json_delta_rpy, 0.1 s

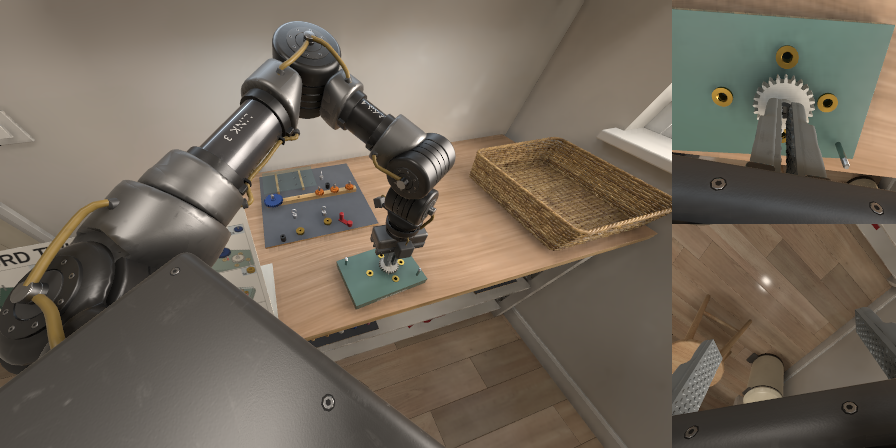R 402 -339 1071, -1 0 -100, 96 29 0, 110. L 447 96 900, 0 0 -100, 70 -71 0, 6. Base. Head 33 49. Camera 115 43 1391, 55 36 -75, 55 -83 0

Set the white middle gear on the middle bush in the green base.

{"left": {"position": {"x": 0.0, "y": 0.0, "z": -0.4}, "grip": 0.00}}
